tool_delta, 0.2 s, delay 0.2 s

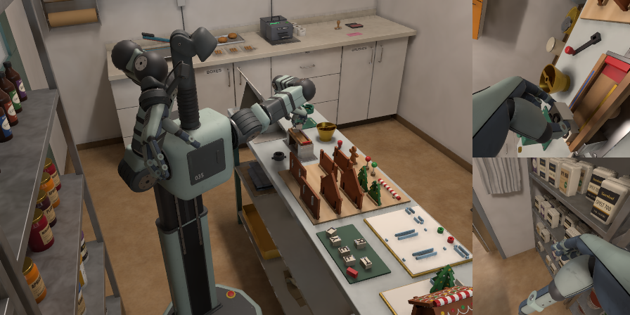R -134 424 692, 61 74 -28, -57 16 -81, 81, tips 13 -10 103, 18 89 104, 3 90 105, -11 90 102. L 248 930 1779, -6 96 26, -96 1 -27, 18, tips 13 -19 104, 13 -60 105, 6 -38 52, -8 -35 47. Base. Camera 1048, -3 53 85, 100 6 0

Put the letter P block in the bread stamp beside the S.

R500500500500500500500 L500501506500500500485t501484495i502516496m500500500r500500500 B500500500
